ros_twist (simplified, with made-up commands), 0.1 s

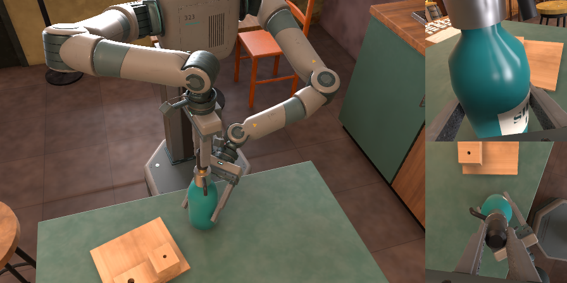R 653 -220 287, 1 0 -100, -100 -2 -1, 31. L 666 -236 69, 57 -70 -43, -78 -63 0, 87. Camera 1260 -450 998, -65 28 -71, 39 92 1

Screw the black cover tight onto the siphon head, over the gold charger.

right_twist: {linear: {x: 0.000, y: -0.009, z: -0.001}, angular: {x: 0.01, y: 0.01, z: -2.15}}
right_gripper: {position: 0.027}
left_twist: {linear: {x: 0.000, y: 0.000, z: 0.000}, angular: {x: 0.00, y: 0.00, z: 0.00}}
left_gripper: {position: 0.078}
